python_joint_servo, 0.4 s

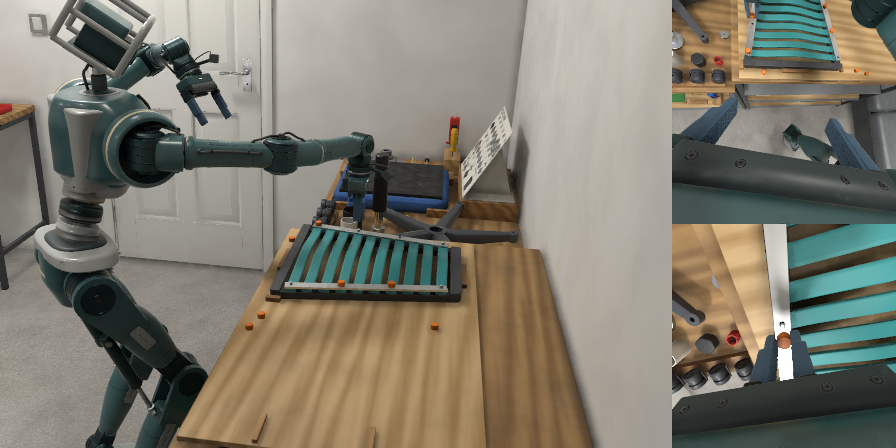R joints 86 27 -93 42 -89 84 60, 627 -294 894, 0 -1 -100, -71 -71 1, 17. L joints 109 30 -71 125 -82 72 -135, 323 -36 1160, 26 -54 -80, -86 -51 7, 110. Torso joints 381. Base. Camera -542 -1752 1641, 55 74 -38, 81 -59 3
right.servo_j([1.494, 0.469, -1.616, 0.731, -1.562, 1.471, 1.049])
right.gripper.move(0.017)
left.servo_j([1.905, 0.515, -1.243, 2.184, -1.429, 1.264, -2.364])
left.gripper.move(0.110)
torso.move(0.381)
base.move(0.000, 0.000, 0.000)

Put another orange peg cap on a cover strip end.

right.servo_j([1.455, 0.429, -1.616, 0.638, -1.563, 1.435, 0.998])
right.gripper.move(0.000)
base.move(0.000, 0.000, 0.001)
